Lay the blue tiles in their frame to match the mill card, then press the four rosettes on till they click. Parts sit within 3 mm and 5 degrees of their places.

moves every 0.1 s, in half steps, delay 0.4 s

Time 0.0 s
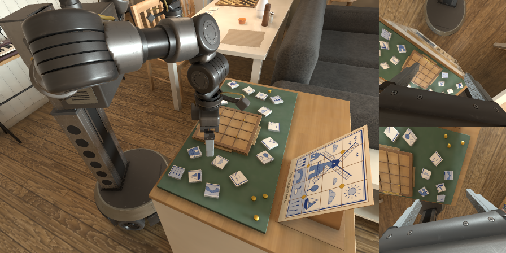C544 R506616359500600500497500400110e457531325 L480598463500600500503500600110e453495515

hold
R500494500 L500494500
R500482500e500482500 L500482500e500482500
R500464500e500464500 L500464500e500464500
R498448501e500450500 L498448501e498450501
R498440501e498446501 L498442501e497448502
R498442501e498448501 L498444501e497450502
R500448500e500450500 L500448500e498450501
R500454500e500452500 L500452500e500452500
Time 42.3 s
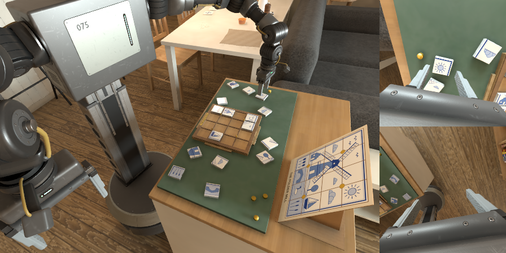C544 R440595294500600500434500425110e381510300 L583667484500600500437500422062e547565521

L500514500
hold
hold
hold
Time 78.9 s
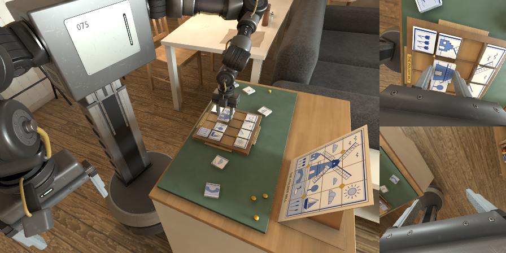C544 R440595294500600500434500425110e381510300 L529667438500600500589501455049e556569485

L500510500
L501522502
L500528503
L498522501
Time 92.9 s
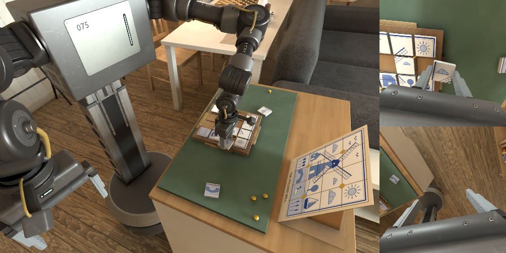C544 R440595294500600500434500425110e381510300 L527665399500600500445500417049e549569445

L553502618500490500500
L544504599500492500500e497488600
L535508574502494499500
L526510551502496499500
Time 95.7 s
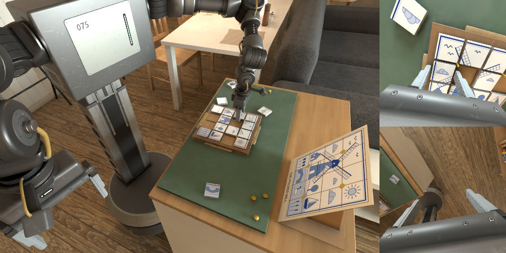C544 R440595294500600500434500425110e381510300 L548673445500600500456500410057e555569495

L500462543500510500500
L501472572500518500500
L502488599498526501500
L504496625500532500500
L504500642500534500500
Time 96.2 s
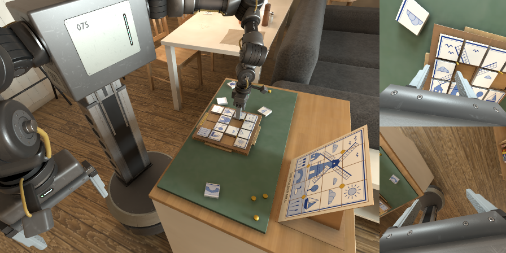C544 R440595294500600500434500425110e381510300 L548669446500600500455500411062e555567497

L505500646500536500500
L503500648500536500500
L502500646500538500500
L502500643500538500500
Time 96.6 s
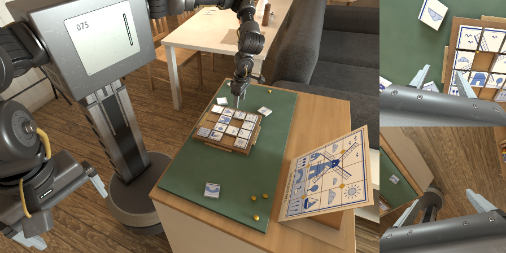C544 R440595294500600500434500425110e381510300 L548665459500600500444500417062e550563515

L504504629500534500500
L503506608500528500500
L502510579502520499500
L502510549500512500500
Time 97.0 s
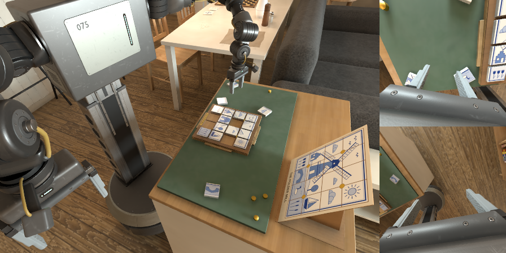C544 R440595294500600500434500425110e381510300 L549665490500600500425500434062e537560539

L502508526500506500500
L501504512
hold
hold
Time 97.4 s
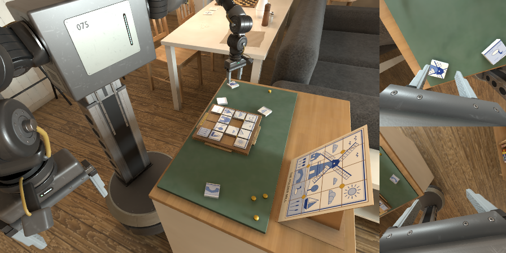C544 R440595294500600500434500425110e381510300 L549666511500600499414500450062e525557552

hold
L500516500
L500530500502502499500
L498538501
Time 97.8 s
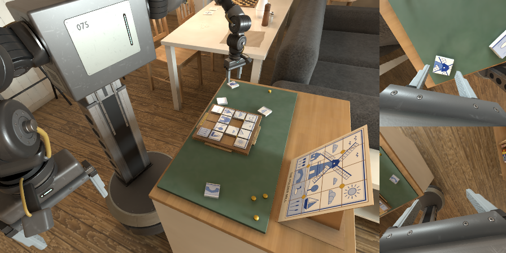C544 R440595294500600500434500425110e381510300 L550667515500600499412500452062e523557554

L500534500
L500522500
L500512500
hold
L500502500
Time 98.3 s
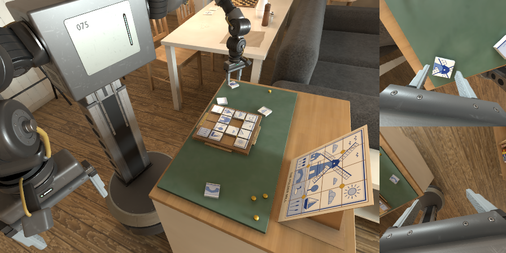C544 R440595294500600500434500425110e381510300 L549672515500600500412500453062e526558551

hold
L500500500500500500476
hold
hold
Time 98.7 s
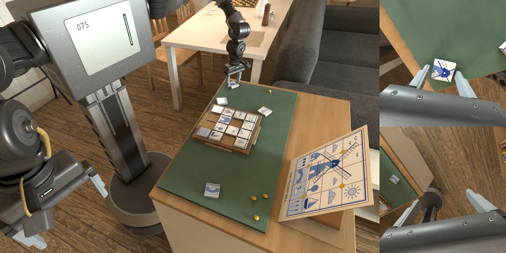C544 R440595294500600500434500425110e381510300 L550675515501600500412501453062e527559550

hold
hold
hold
hold
hold
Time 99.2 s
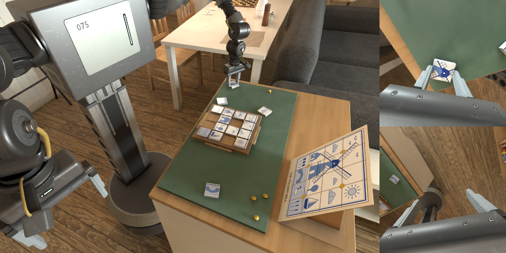C544 R440595294500600500434500425110e381510300 L549675515501600500412500453050e527559550

L500488500
L499474496500498500500
L498462481500486500500
L494460459500470500500
L492462429500446500500
L490470403498426501500
L489482378500410503500
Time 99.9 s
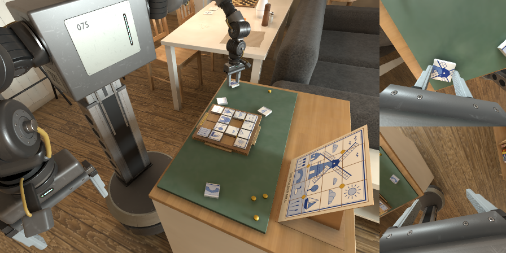C544 R440595294500600500434500425110e381510300 L550674515501600500412501453049e526558551

L486494368500398503500e579514406
L486498358500392500500e584516385
L487498360502392499500
L483498358500390500500
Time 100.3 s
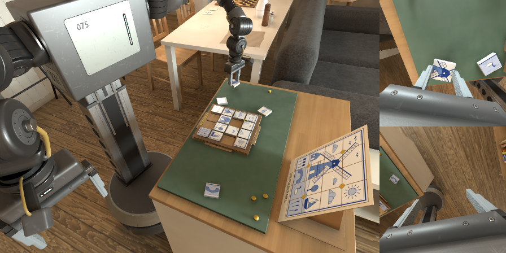C544 R440595294500600500434500425110e381510300 L548666503501600500430500428049e529558548

L483500358498390501500
L485500356498390501500
L486500361498392501500
L487500372500402500500
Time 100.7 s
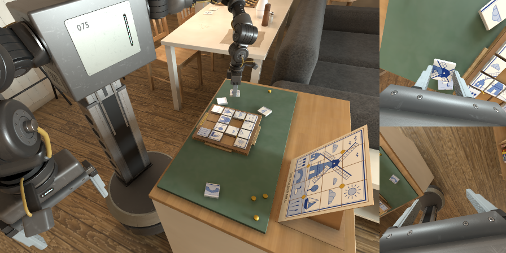C544 R440595294500600500434500425110e381510300 L546665478501600500490500401049e544562529

L488500394500416500500e516510391
L491504422500438500500
L495506446500456500500
L497508470500474500500
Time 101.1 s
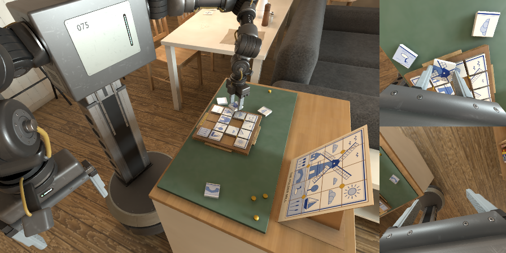C544 R440595294500600500434500425110e381510300 L543665451500600500557500418049e554566503

L498506484499486498500
hold
L499500498500498500500
hold
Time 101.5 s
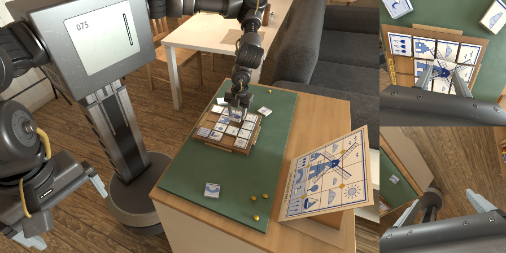C544 R440595294500600500434500425110e381510300 L541666434500600500587500450049e556568486

hold
hold
L500508500
L500518500
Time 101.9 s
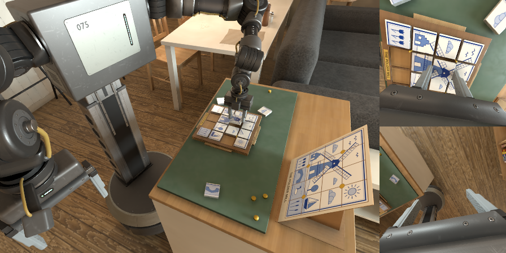C544 R440595294500600500434500425110e381510300 L541667432501600500590499456049e556569484

L499522498
L499520498
L500514500
L501508502501500502510
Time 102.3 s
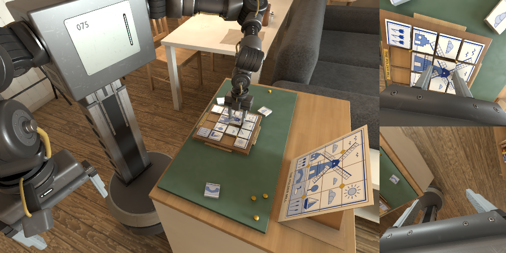C544 R440595294500600500434500425110e381510300 L541667432500600500590500456049e556569484

L500502500500500500508
hold
hold
hold
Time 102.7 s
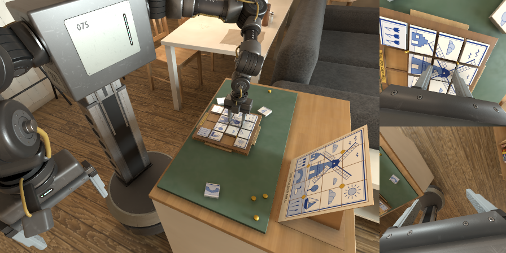C544 R440595294500600500434500425110e381510300 L541671432500600500590500456049e555572483

hold
L500488500
L504476502501500502505
L517466510500504500500
L537470522500512500500
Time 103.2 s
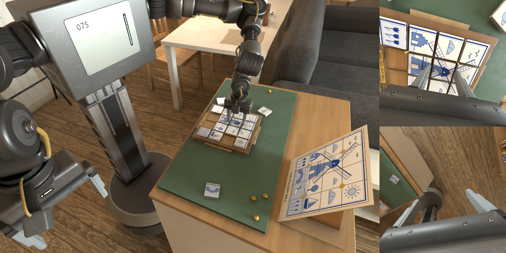C544 R440595294500600500434500425110e381510300 L541671432500600500590500456057e555572483

L566480538500522500500
L590492550501528502500
L612498563500534500500e498476554
L622500566500538500500
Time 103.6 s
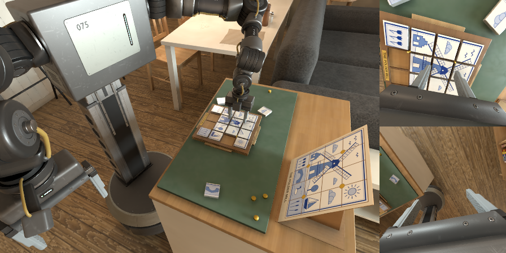C544 R440595294500600500434500425110e381510300 L543667433500600500589500455062e556570484

L615502564499538498500
L597506552500532500500
L570510540500524500500
L545512524500516500500
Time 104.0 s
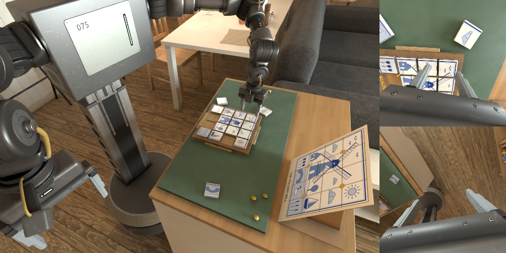C544 R440595294500600500434500425110e381510300 L557665441499600501581501441062e555566493

L522508513
L509504506
hold
hold
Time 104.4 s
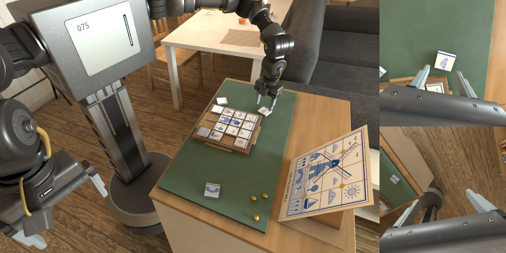C544 R440595294500600500434500425110e381510300 L577666452499600500566501424062e555564498

hold
L500516500
L498530501
L498538501
L500532500
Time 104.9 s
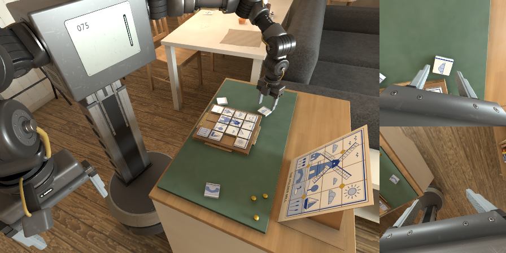C544 R440595294500600500434500425110e381510300 L579667453499600500564501423062e555565498

L500522500499502498500
L500512500
hold
L500502500
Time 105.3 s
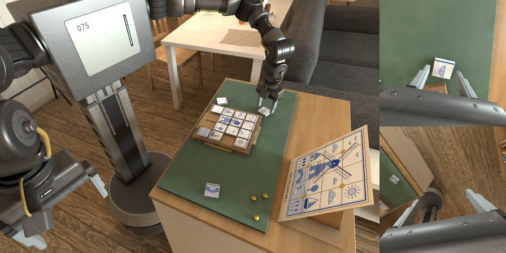C544 R440595294500600500434500425110e381510300 L579672453499600501564501423062e555567497

hold
L500500500500500500476
hold
hold
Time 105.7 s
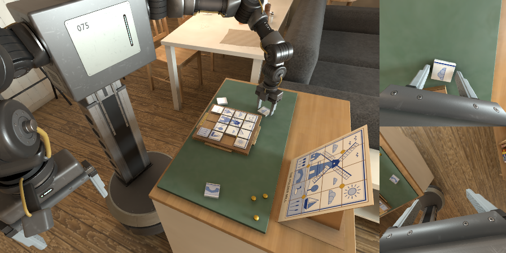C544 R440595294500600500434500425110e381510300 L579675453500600500563500423062e555569496

hold
hold
hold
L500488500
L498474497500502500500
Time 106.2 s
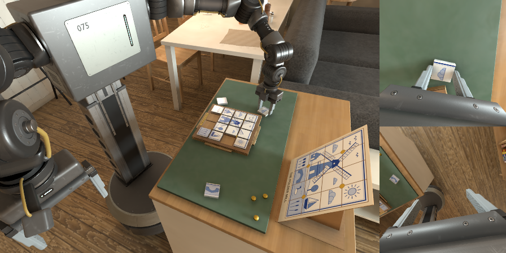C544 R440595294500600500434500425110e381510300 L579675453500600500563500423049e555569496

L490462490500514500500
L478458481500532500500e505468496
L462462466500556500500
L448470454501576502500
L437482442501596502500
L431492434500608500500
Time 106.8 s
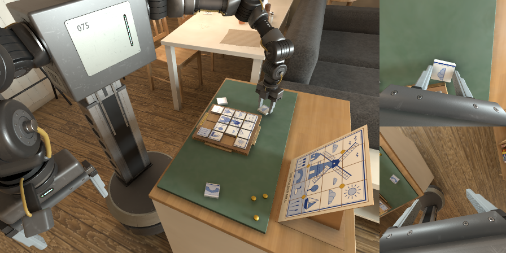C544 R440595294500600500434500425110e381510300 L579671453500600500561500421049e555567497

L427498432500614500500
L424500432500616500500e505488434
L424498432501616502500e502486423
L424498432500616503500e500490423
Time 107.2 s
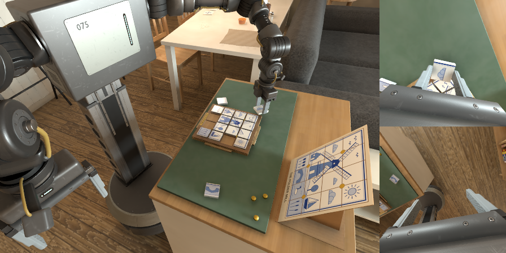C544 R440595294500600500434500425110e381510300 L570665445500600500520500402049e556562493

L424498429500616503500e496494421
L425502434498614501500e493494420
L423500430498616501500e488490411
L426500435500612500500
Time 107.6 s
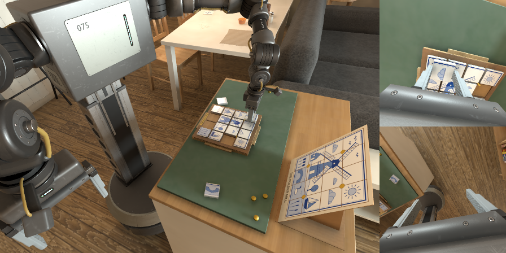C544 R440595294500600500434500425110e381510300 L556665432500600501448501415049e557560482

L433498438500604500500
L444498449500588500500
L458504461498564501500
L471510474498546501500
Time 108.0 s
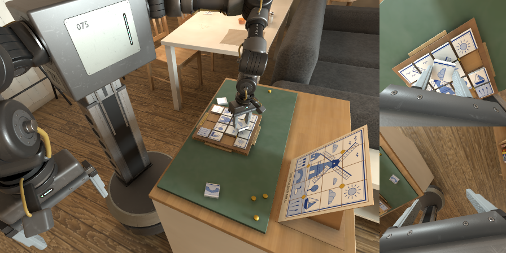C544 R440595294500600500434500425110e381510300 L542665419500600500404500473049e556559466

L485510486500526500500
L492506493500514500500
Le501512504
hold
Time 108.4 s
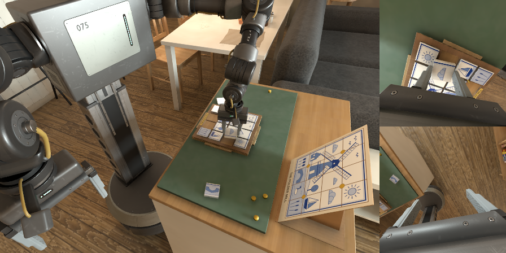C544 R440595294500600500434500425110e381510300 L531665409500600500405500532049e552558452

hold
hold
hold
hold
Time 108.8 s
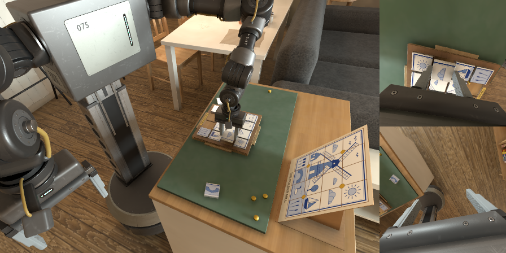C544 R440595294500600500434500425110e381510300 L529667407500600500410500544049e551559449

L497508500
L498516501500502500500
L498522501
L502520499
L500514500
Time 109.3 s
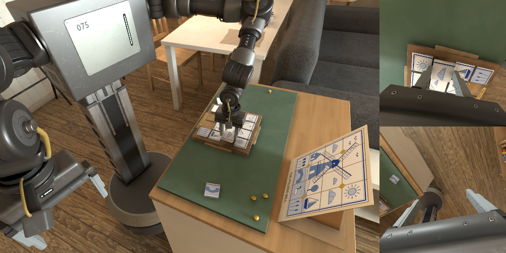C544 R440595294500600500434500425110e381510300 L529667407500600500410500544049e552560450

L500510500500500500510
L500504500500500500508
hold
hold
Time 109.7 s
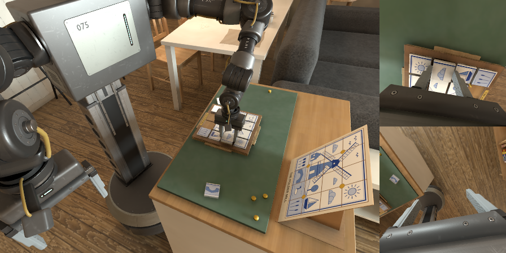C544 R440595294500600500434500425110e381510300 L529670407500600500410500544049e551563450

hold
hold
hold
hold
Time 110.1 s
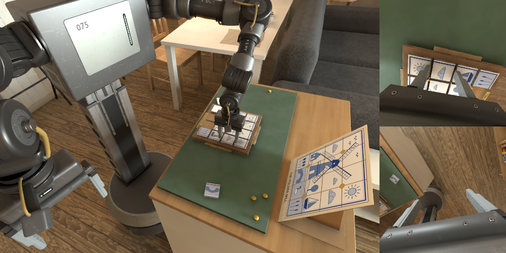C544 R440595294500600500434500425110e381510300 L529671407500600500410500544059e551564449

hold
L500488500
L499476498500500500505
L494466485500498500500
L486468468500496500500
L477478440500492500500
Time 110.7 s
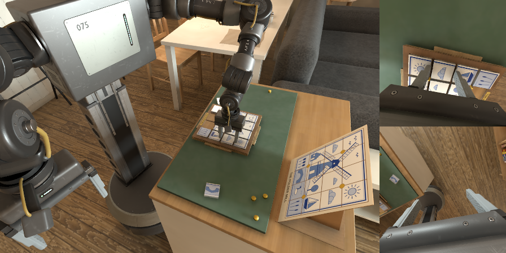C544 R440595294500600500434500425110e381510300 L529671407500600500410500544057e551564449

L470492417500490500500
L462500399500488500500
L458500387500486500500
L455498384500486500500
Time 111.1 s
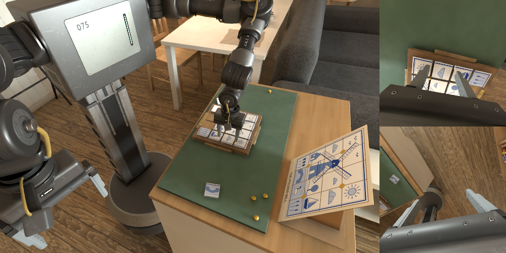C544 R440595294500600500434500425110e381510300 L527665403500600500410500543062e551560448

L456498381499486498500
L454500379499486498500
L456500381499486498500
L461504394500488500500
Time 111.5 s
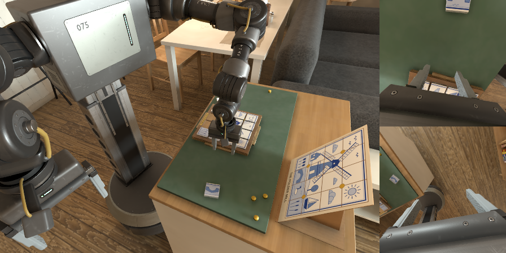C544 R440595294500600500434500425110e381510300 L521665384500600500406500535062e543562433

L467508412500490500500
L477512440500492500500
L486510461497494500500
L496506481
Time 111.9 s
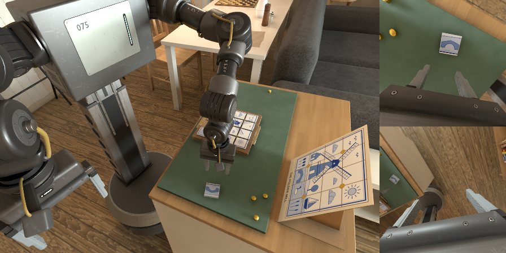C544 R440595294500600500434500425110e381510300 L513665364500600500404500527062e529565414

L498504491
hold
hold
hold
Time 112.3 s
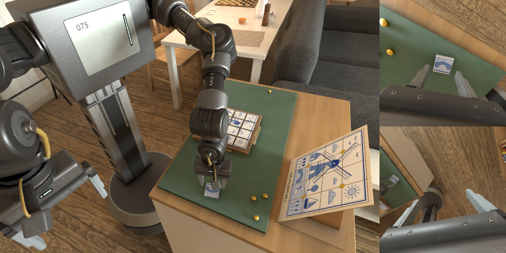C544 R440595294500600500434500425110e381510300 L508667350500600500402500522062e515568404

L500514500
L500528500
L498538501
L500532500
L501524502
